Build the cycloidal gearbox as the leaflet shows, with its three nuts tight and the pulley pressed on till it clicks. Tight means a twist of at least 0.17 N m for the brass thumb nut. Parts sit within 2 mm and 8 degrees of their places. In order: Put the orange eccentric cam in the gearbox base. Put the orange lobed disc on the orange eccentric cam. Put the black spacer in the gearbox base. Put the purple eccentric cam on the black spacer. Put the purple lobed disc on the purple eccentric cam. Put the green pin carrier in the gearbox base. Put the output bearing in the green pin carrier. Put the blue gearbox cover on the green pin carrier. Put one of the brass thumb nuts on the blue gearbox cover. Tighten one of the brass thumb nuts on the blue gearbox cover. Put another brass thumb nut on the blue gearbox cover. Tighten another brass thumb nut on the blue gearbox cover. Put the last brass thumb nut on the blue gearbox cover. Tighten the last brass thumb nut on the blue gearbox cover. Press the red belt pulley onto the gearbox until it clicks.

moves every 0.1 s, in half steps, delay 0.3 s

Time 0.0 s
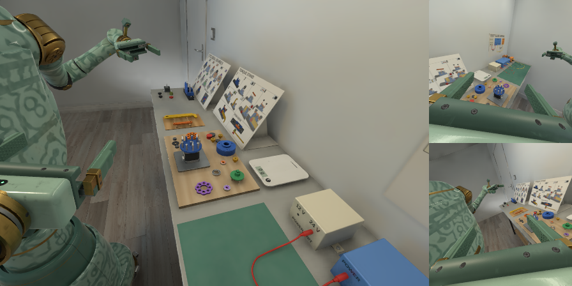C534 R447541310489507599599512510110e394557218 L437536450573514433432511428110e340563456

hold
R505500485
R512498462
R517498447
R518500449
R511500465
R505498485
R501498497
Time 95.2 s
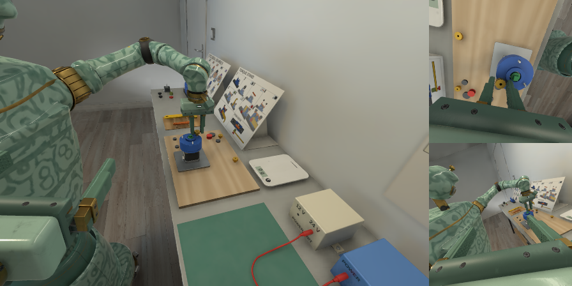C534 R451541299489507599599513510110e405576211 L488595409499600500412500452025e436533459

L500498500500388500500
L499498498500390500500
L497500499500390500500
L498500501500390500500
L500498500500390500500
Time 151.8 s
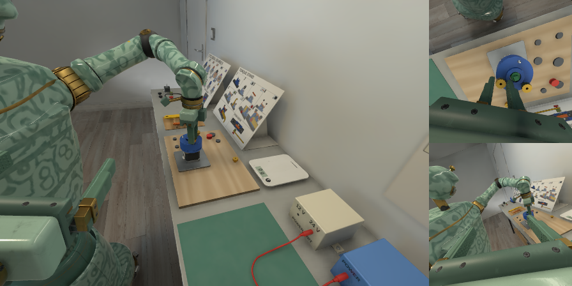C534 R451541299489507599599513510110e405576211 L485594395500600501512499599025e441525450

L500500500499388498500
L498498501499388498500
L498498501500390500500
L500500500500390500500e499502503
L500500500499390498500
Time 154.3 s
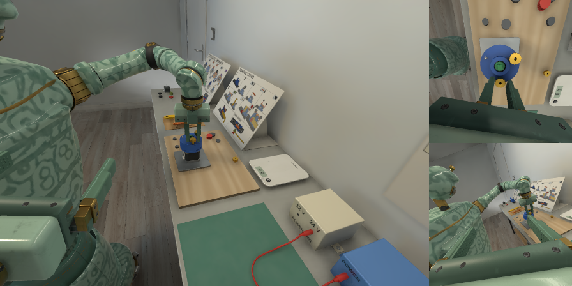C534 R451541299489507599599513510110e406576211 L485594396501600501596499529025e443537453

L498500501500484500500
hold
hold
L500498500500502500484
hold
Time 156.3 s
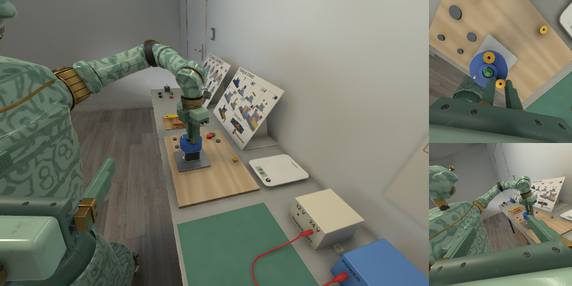C534 R451541299489507599599513510110e405575211 L485595396500600501554501416020e442533453

L499498498500610500500
L499498498500610500500
L499498498500612500500e496484498
L499498498500612500500
L499498498500610500500
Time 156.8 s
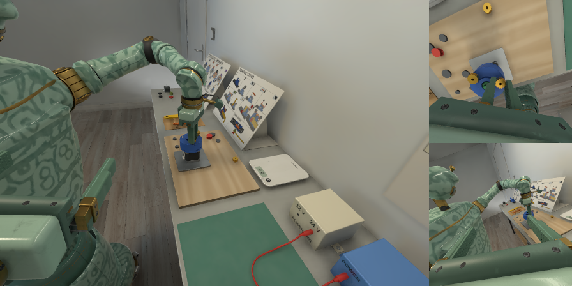C534 R451541299489507599599513510110e406576211 L485595396500600501455501411020e442530452

L499498498501612502500
L499498498501610502500
L499498498500610500500
L499498498500612500500
L499498498500612500500
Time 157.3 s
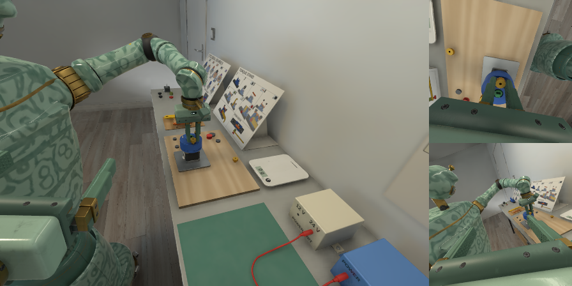C534 R451541299489507599599513510110e405575211 L485595396500600501400500492020e442527451

L499498498500612500500
L499498498501610502500
L499498498501612502500e500488493
L499498498501612502500
L499498498501612502500
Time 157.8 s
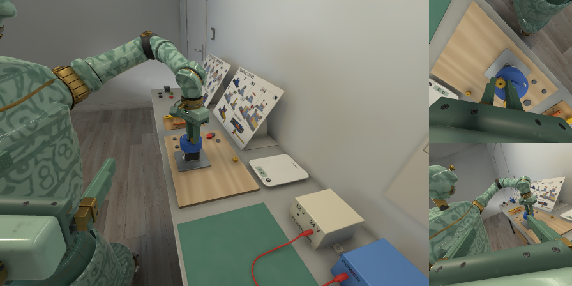C534 R451541299489507599599513510110e405575211 L485595396501600501442499581020e441526451

L499498498500594500500
L499498498500550500500
L499498498500516500500
hold
hold
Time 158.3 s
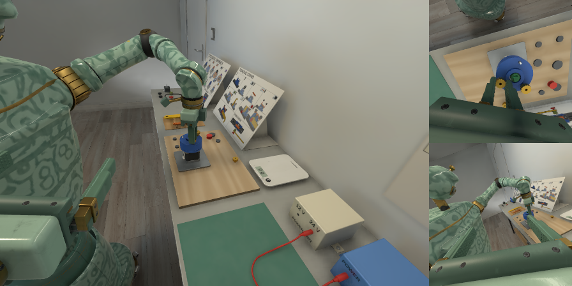C534 R451541299489507599599513510110e405576211 L485595396500600501522499597020e441525450

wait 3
L499498498500500500510
L499498498500500500505
hold
hold
L498500501500492500500
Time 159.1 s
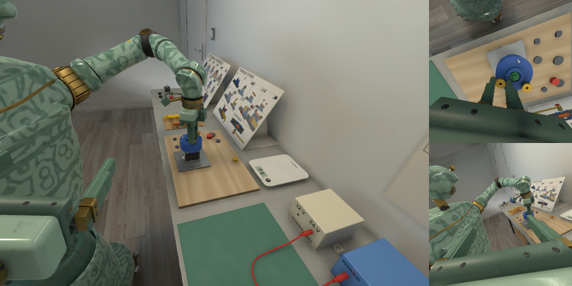C534 R451541299489507599599513510110e405576211 L485594395500600501524499597026e441524450

L498500501500452500500
L498498501500412500500
L498498501499392498500e498502504
L500500500499388498500
L500500500499388498500
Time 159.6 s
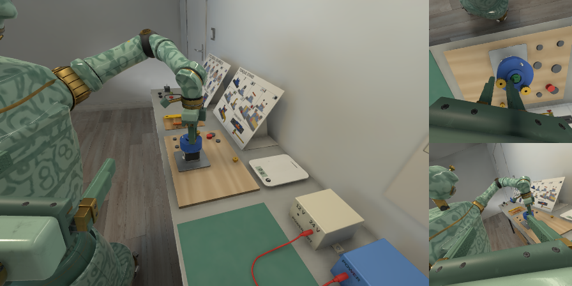C534 R451541299489507599599513510110e405576211 L485594395500600501491499600025e441525450

L498500501500388500500
L498498501500388500500
L500498500499386498500
L499498498499388498500e499504503
L498500501499390498500
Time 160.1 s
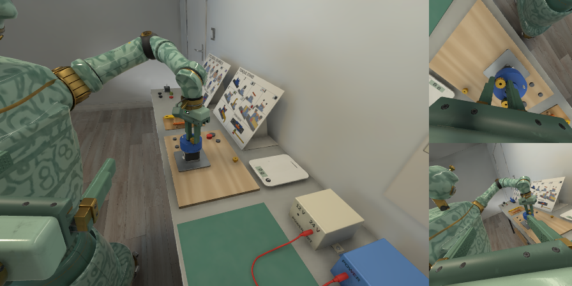C534 R451541299489507599599513510110e405576211 L485594396500600501409499542025e441527451

L498500501499390498500
L498498501500386500500
L500498500500388500500
L499498498499388498500e499504503
L500500500499390498500
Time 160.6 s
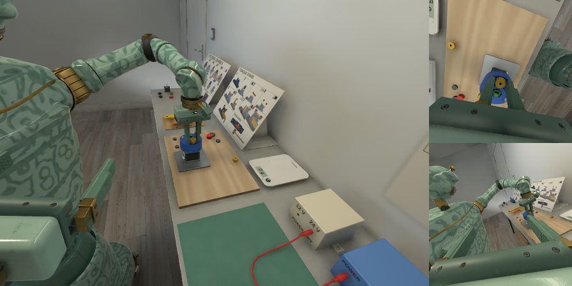C534 R451541299489507599599513510110e405576211 L485594396500600501418501443025e442529452

L498500501500390500500
L498500501500388500500
L500498500499386498500
L500498500499388498500e499506503
L498500501500388500500
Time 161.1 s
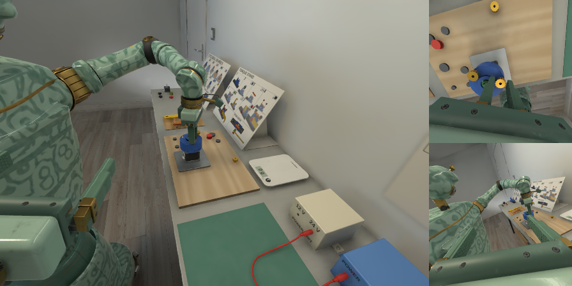C534 R451541299489507599599513510110e405576211 L485594396500600501507501400025e442531452

L497500499500388500500
L499500498500388500500
L500498500500388500500
L498498501499386498500
L498498501499388498500e499506503
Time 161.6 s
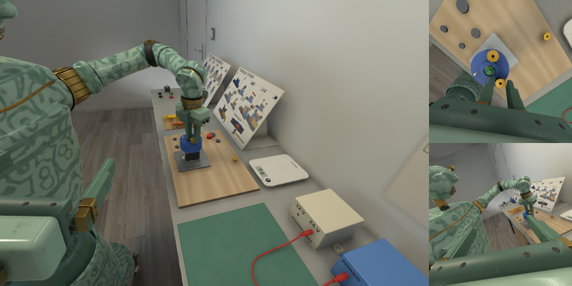C534 R451541299489507599599513510110e405576211 L485595395500600501589500455025e442534453

L498500501500396500500
L500500500500434500500
L500500500500476500500
hold
hold
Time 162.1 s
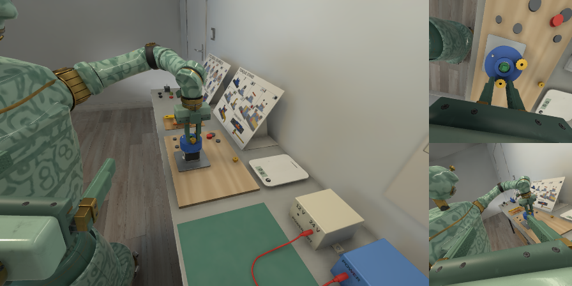C534 R451541299489507599599513510110e405576211 L485595396500600501590499543025e443536453

L499498498500500500484
hold
hold
hold
L498498501500508500500
L498498501500546500500
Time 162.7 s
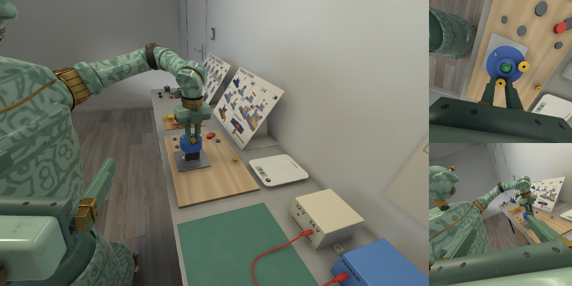C534 R451541299489507599599513510110e405576211 L485594395500600501589499545021e443536453

L498498501500588500500
L498498501500608500500
L500498500500612500500
L500498500501612502500e499482498
L500498500501612502500
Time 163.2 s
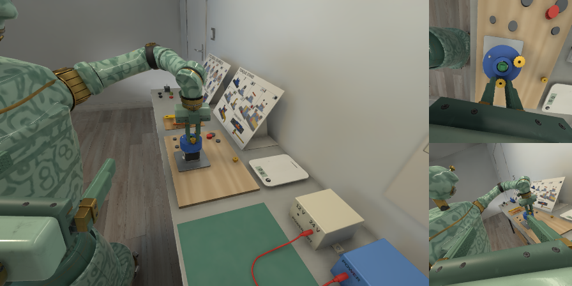C534 R451541299489507599599513510110e405576211 L485594395500600501600500503021e442535453

L500498500502612499500
L500500500502612499500
L500500500500612500500
L500498500500612500500
L500498500500610500500
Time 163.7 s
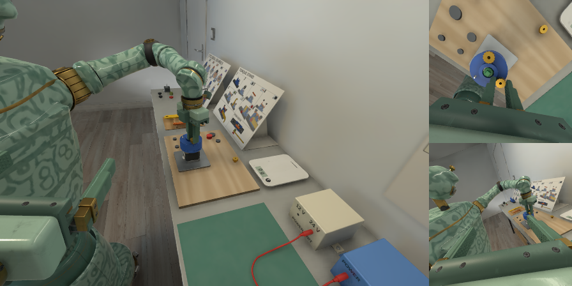C534 R451541299489507599599513510110e405576211 L485594396500600501553501415021e442532452

L500498500500614500500e499484494
L500498500500614500500
L499498498500612500500
L499498498502612499500
L499498498502612499500
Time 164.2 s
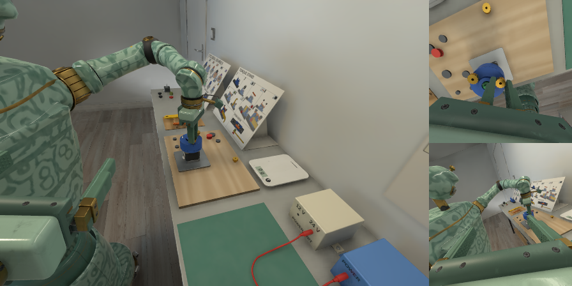C534 R451541299489507599599513510110e406576211 L485594396500600500454500411021e441529452

L499500498501612502500
L497500499501610502500
L498500501500612500500
L498500501500614500500e498490497
L500498500501614502500
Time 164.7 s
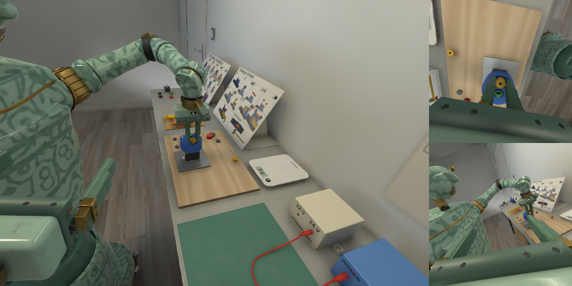C534 R451541299489507599599513510110e406576211 L485594395500600501400500494021e441528451

L499498498501606502500
L500498500500568500500
hold
hold
hold
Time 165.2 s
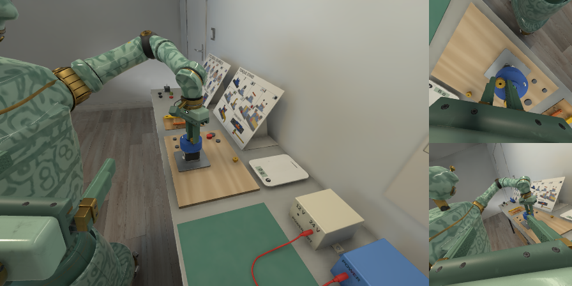C534 R451541299489507599599513510110e406576211 L485594395500600501439499579021e441526451

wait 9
L500500500500526500500
L500500500500546500500
L500498500500536500500
hold
hold
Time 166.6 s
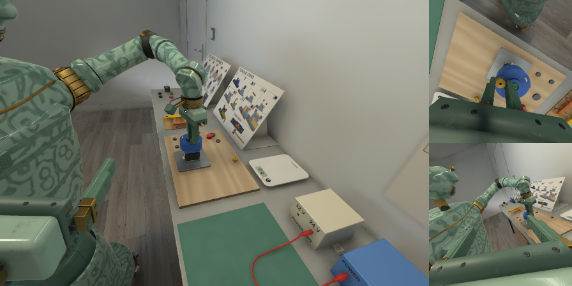C534 R451541299489507599599513510110e406576211 L485594396500600501453500588021e441526451

hold
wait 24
L497498499500500500510
L497498499500500500505
hold
L500500500
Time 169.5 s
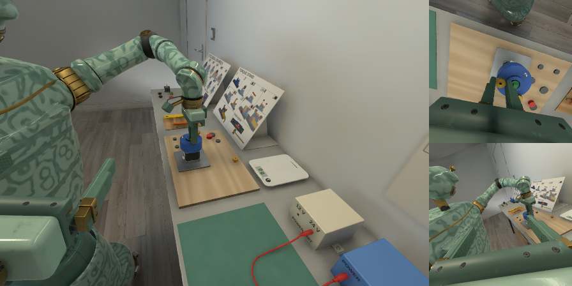C534 R451541299489507599599513510110e406576211 L485594396500600501462500593022e441526451

L500494500
L500474500500496500500
L506462501500484500500
L519474505500460500500
L534494505500442500500
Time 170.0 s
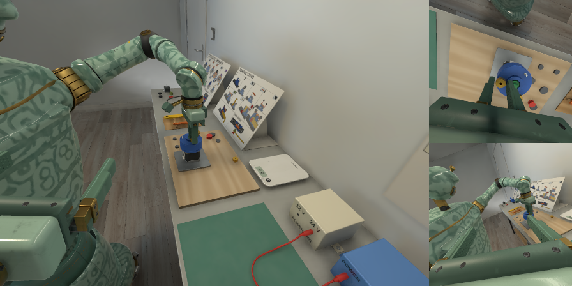C534 R451541299489507599599513510110e406576211 L485593395500600501462500593026e441525450

L545510508500434500500e519504481
L550516509500430500500e521504477
L553518509500432500500e522512479
L554520511500432500500e524516478
L556524510502432499500e526522477
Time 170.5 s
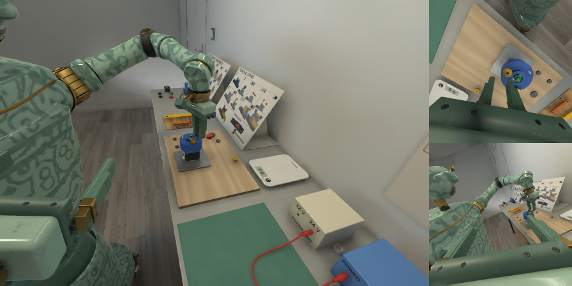C534 R451541299489507599599513510110e405576211 L494590397500600501425499567026e444524446

L556526510501432497500e528522473
L556528510501432497500
L557528512499432498500
L556528510499432498500
L553530509502432499500
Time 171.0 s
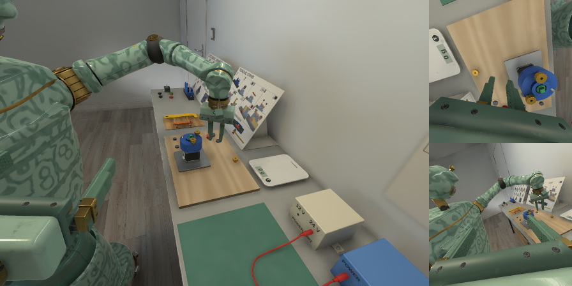C534 R451541299489507599599513510110e405576211 L508597400499600501400499509026e451530439

L550530509502432499500
L545530508501436497500
L530526507501446497500
L518518506501460497500
L508508502
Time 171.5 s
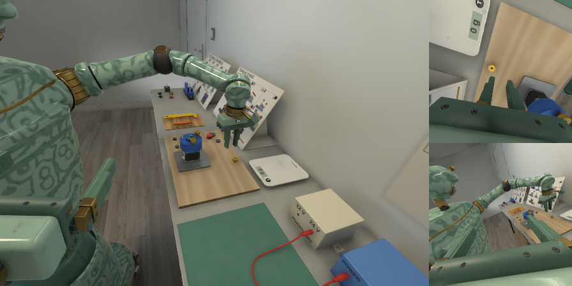C534 R451541299489507599599513510110e405576211 L523604403499600501415499448026e458538430

L503502501500496500500
L500498500500500500500
L498498501
hold
L498506501500496500507
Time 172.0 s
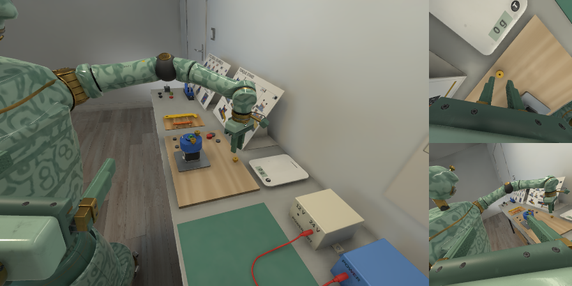C534 R451541299489507599599513510110e405576211 L526608404499600501429500429026e460540427

L500522500500486500500
L501538502500478500500
L501544502499478498500
L498542501499482498500
L498534501
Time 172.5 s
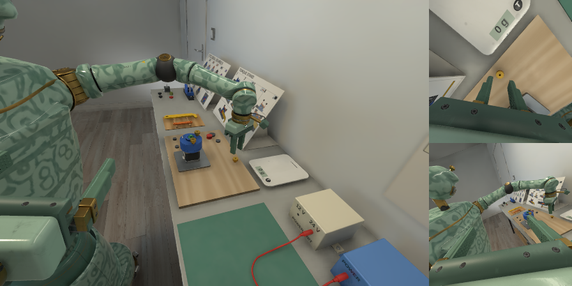C534 R451541299489507599599513510110e405576211 L526611404500600501434500425033e460543427

L498522501
L499510498
hold
hold
hold
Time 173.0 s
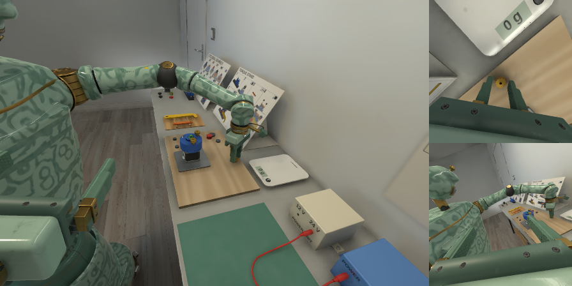C534 R451541299489507599599513510110e405576211 L526620404500600501442501419033e460547428

L498498501500498500477
hold
hold
hold
L498490501500498500500
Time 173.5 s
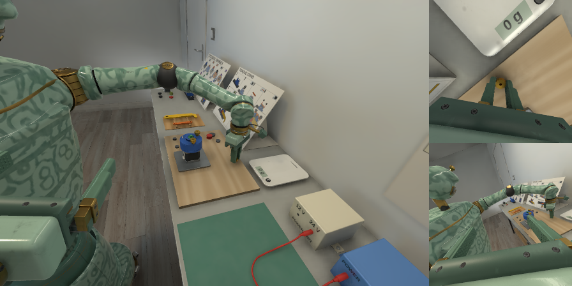C534 R451541299489507599599513510110e405576211 L526620404500600501443501418021e460547428

L493464500500488500500
L481436500500472500500
L459418502500452500500
L438416503501436502500
L428424505501430502500
L422432504501428502500
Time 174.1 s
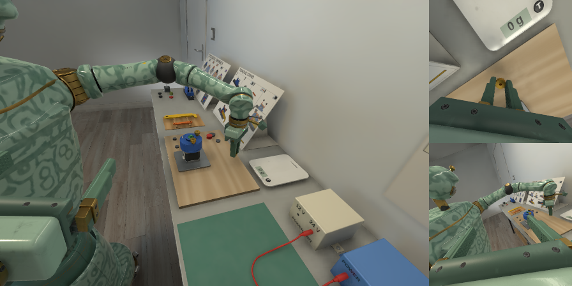C534 R451541299489507599599513510110e405576211 L522609404501600500461501408021e457539433

L419440503499430503500
L417444502499430503500
L418452504501428502500e452472544
L418460504501428502500
L419470503501428502500
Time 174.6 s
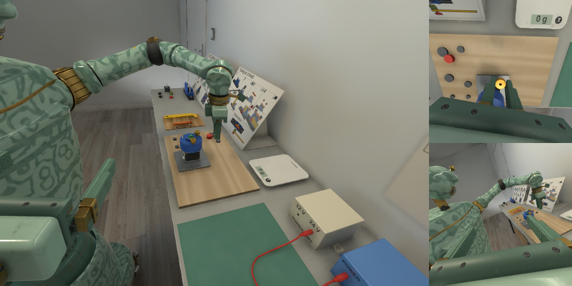C534 R451541299489507599599513510110e405576211 L502591404501600500524500403021e445529448

L422480504498428501500
L425496504498430501500
L434512503501434502500
L454530502501446502500
L475536501499462503500
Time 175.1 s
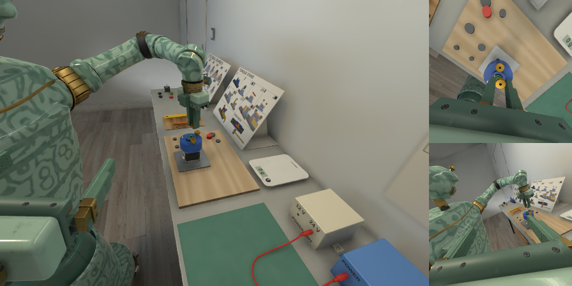C534 R451541299489507599599513510110e405576211 L481585405501600500578499438021e433528459

L488524500498480501500
hold
hold
hold
hold
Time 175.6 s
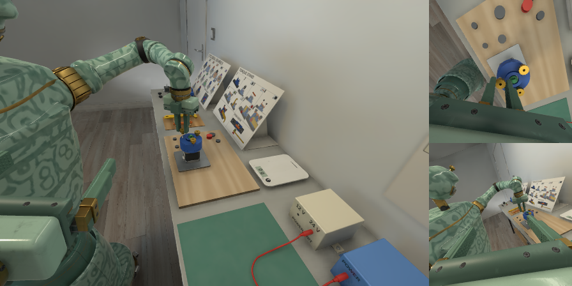C534 R451541299489507599599513510110e405576211 L475591405500600501593500464021e431532462

L500504500
L500510500
L500514500
L498514501
L498508501
hold
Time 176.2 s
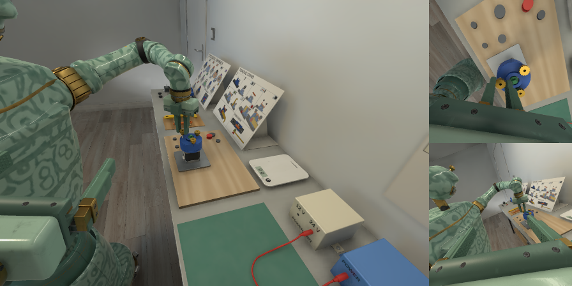C534 R451541299489507599599513510110e405576211 L475593405500600501593500464021e431533462

L500500500
hold
hold
hold
hold
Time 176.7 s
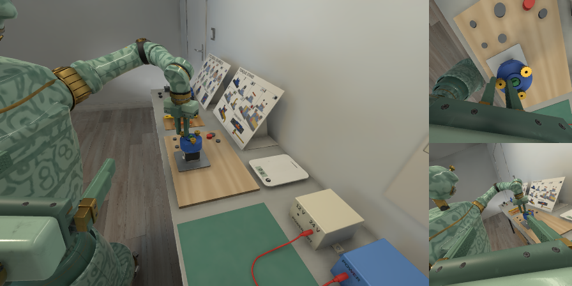C534 R451541299489507599599513510110e405576211 L475594405500600501593500464021e432534462

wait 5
L500498500500546500500
L500498500500594500500e498486497
L500498500500612500500
L500498500502612499500
L500498500502612499500
L500498500501612502500
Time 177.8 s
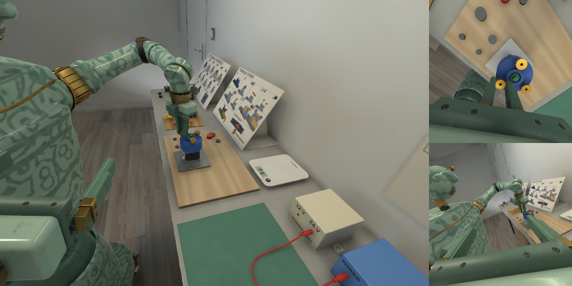C534 R451541299489507599599513510110e406576211 L475594405500600500561500421021e431532462

L500498500501612502500e500486496
L500498500500614500500
L500498500500612500500
L500498500500612500500
L500498500500612500500
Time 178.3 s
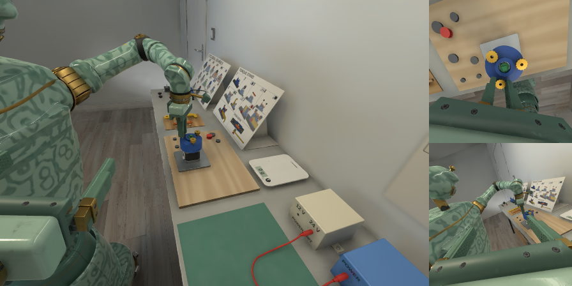C534 R451541299489507599599512510110e406576211 L475594405500600501462500408021e431529461

L501498502500610500500e498488497
L501498502500612500500
L501498502500612500500
L501498502501612502500e501504502
L501498502503612501500
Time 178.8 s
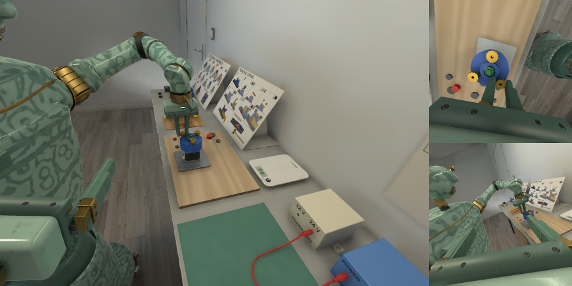C534 R451541299489507599599512510110e405576211 L475594405500600500401500486021e431527460

L501498502500612500500
L500498500500614500500
L500498500500614500500
L500498500500612500500e499504503
L501498502503610501500
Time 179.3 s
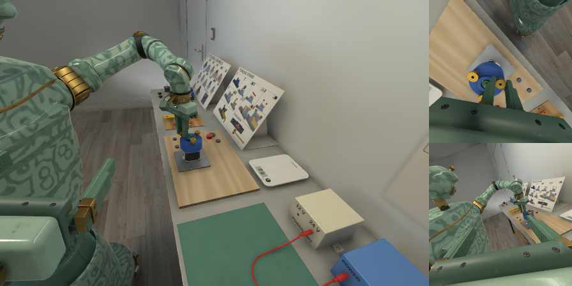C534 R451541299489507599599513510110e405576211 L475594405500600500438500579021e431528461

L500498500503604501500
L500498500500568500500
L500498500500524500500
hold
hold
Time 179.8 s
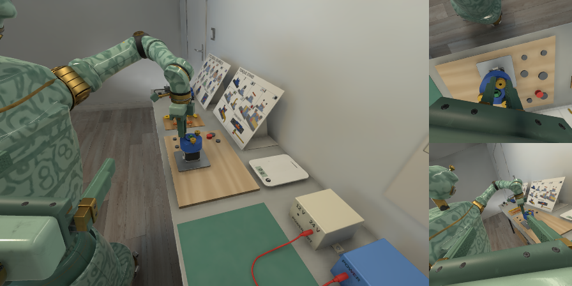C534 R451541299489507599599513510110e405575211 L475594405500600501524499597021e431528461

L500498500500500500510
L500498500500500500505
hold
hold
L498498501500474500500
L498498501499430498500
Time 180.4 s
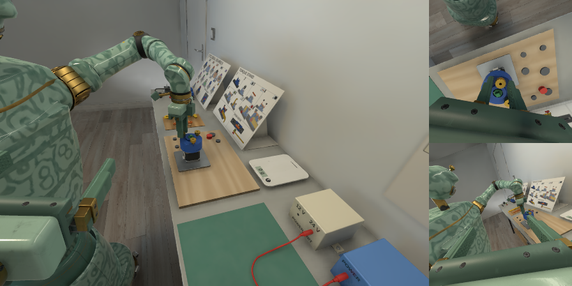C534 R451541299489507599599513510110e405575211 L475594405500600501525499597025e431527460

L500500500501400497500
L500500500500390500500
L500500500500388500500
L498498501499388498500e498506504
L497498499499388498500
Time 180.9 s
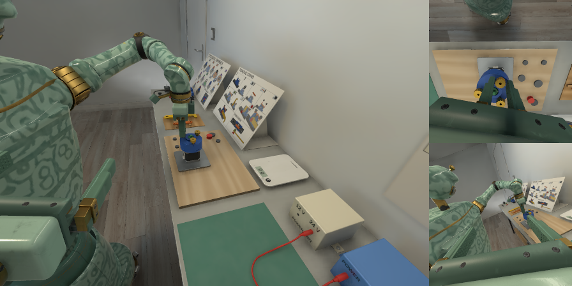C534 R451541299489507599599513510110e405575211 L475594405500600501472499596026e431529461

L497500499499388498500
L500500500500388500500
L500498500499388498500e499506503
L498500501499388498500
L498498501499388498500
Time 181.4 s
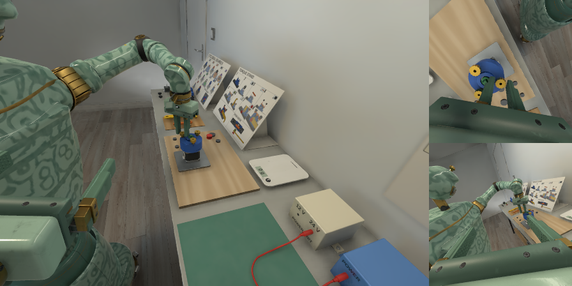C534 R451541299489507599599513510110e405576211 L475594405500600501403500524026e432532461

L500498500500388500500
L500500500500388500500
L497500499500388500500e502502499
L497500499501390497500
L500498500501390497500
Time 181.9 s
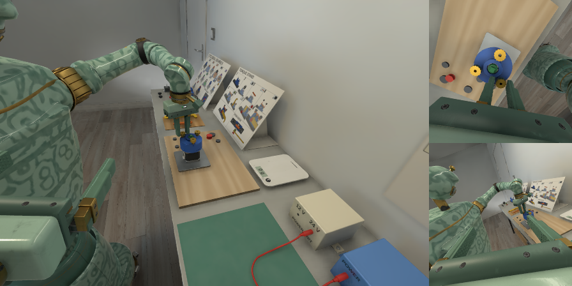C534 R451541299489507599599513510110e406576211 L475594405500600501430500429026e432534462

L500500500499388498500
L500500500499386498500
L498498501500390500500
L498498501500388500500e501506502
L500500500499388498500
